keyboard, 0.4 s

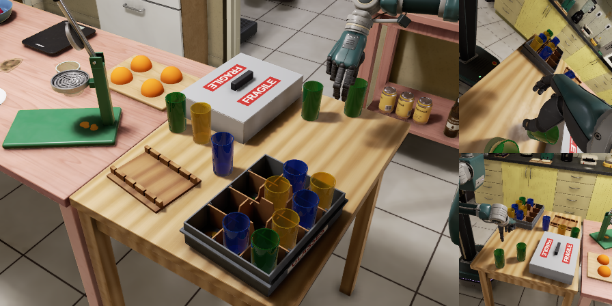R 299 693 1110, 0 100 0, -50 0 -86, 66, tips 15 6 124, 24 87 125, 6 87 125, -10 40 66, -22 39 60. Camera 832, 0 63 77, 100 0 0

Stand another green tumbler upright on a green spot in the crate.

> d37 f9 w65 q15 x1
